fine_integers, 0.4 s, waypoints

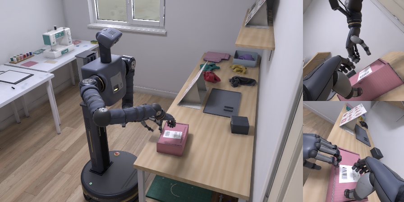R 503 -73 148, 1 3 -100, 28 96 3, 62, tips 15 7 124, 21 84 125, 4 84 125, -13 85 122, -28 86 109. L 419 -41 109, 78 13 -62, -61 -11 -79, 61, tips 15 -9 125, 21 -84 126, 4 -87 125, -13 -85 122, -27 -86 109. Base. Camera 995 -1277 1085, -38 78 -50, 90 43 -1
50263,-7311,14832,4490,31021,532,6198,1534,732,12431,2079,8436,12539,392,8424,12518,-1280,8466,12178,-2752,8633,10937,41895,-4119,10918,-17941,15144,-7411,6076,1482,-937,12463,2099,-8361,12572,416,-8664,12520,-1273,-8450,12164,-2731,-8640,10944,0,0,0

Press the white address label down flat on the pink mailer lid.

52744,-15502,16765,5074,30926,856,6053,1510,839,12426,2074,8458,12539,396,8441,12519,-1277,8496,12179,-2758,8618,10943,42942,3534,14358,-17700,14893,-7614,6047,1486,-894,12462,2094,-8307,12568,433,-8465,12564,-1287,-8526,12149,-2729,-8723,10902,-3,0,-2
